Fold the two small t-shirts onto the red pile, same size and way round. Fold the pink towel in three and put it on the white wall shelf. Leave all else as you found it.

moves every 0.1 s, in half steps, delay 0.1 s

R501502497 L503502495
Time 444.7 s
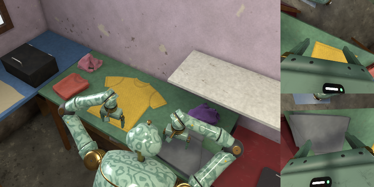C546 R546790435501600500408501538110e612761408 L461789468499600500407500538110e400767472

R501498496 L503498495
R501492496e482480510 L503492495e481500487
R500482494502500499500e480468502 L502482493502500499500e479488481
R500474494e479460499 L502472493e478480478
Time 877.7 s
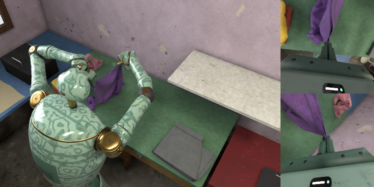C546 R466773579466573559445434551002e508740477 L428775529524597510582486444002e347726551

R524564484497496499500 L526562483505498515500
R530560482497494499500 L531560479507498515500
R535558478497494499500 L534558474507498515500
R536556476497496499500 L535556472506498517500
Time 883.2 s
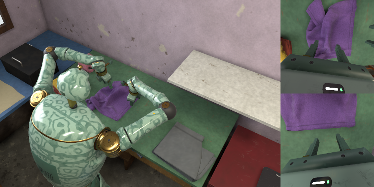C546 R488802524495596528541477588059e533739451 L447791548519597514564499423059e366732555

R486496463492532507500 L515496539507510496500
R486496464492532507500 L517496534504512494500
R483496468492534507500 L523500531504514494500
R478496471491534505500 L531502526504516494500
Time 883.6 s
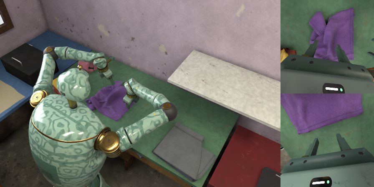C546 R485801516496597523564485576059e534738449 L451790557523596516556500417059e366732555

R473496475493532504500 L542504520504516492500
R470496478493532504500 L552508517502516493500
R465498478491532505500 L561508512503518495500
R464498480491534505500 L568510509504518494500
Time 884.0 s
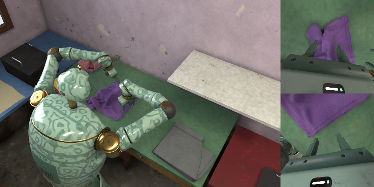C546 R479801511498598518581491558059e533738450 L461792562529595514545499411059e371735556

R460498481493534504500 L573512506504516492500
R457498483493532504500 L578514502504516492500
R458498486494530506500 L578514500504516492500
R463498489496528506500 L573514497502516493500
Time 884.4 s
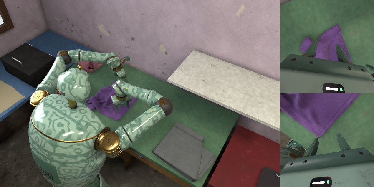C546 R470800507499599513593496535059e529738456 L477795563535593512533500406059e384739555

R470498491495524504500 L560512497503512495500
R477498493496516501500 L545508496503508497500
R484498497498508501500 L527502498501504497500
L510500499501502497500
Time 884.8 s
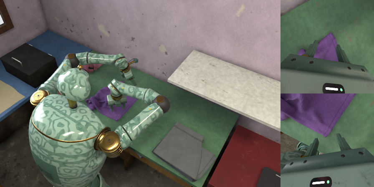C546 R464800505499599511598499520059e526738460 L489798563538592510525500403059e395742552

hold
hold
L499498498
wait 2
L499498498
R499498498500502500500
